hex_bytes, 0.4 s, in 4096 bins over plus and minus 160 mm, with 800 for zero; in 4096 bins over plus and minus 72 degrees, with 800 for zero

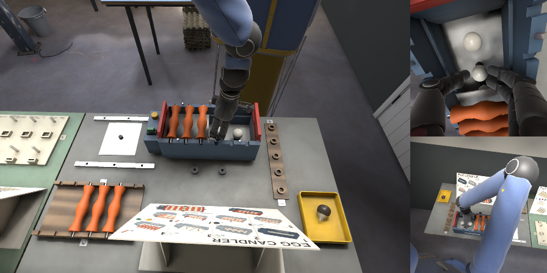R 45 669 488, -11 99 3, -31 0 -95, 35, tips 0 -30 176, 15 28 178, -15 28 178. Base. Camera 1570, -2 83 56, 100 2 0

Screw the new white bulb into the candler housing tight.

7FB7FF801800800800D7E80083B8018007CE8018007C5801800800800
